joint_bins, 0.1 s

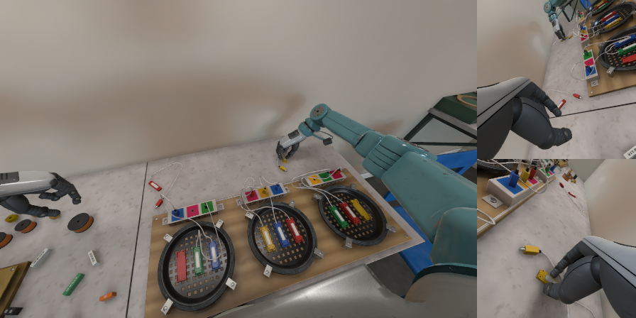R joints 69 42 -60 45 106 -76 -89, 570 -350 3, 0 0 -100, 19 98 0, 4, tips 15 33 124, 16 61 125, 6 43 73. L joints 101 84 -92 112 111 -58 -37, 438 329 169, 0 0 -100, -50 86 0, 14, tips 15 -26 124, 15 -67 126, 6 -44 74. Torso joints 262. Base. Head -16 48. Camera 162 -21 523, 64 -18 -74, -27 -96 0

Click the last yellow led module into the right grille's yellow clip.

128 135 129 140 128 125 134 0 128 128 128 128 127 128 128 128 127 128 128 128 128 128 128 128 35 128 128 128 128 128 128 128 128 128 128 128 128 128 128 128
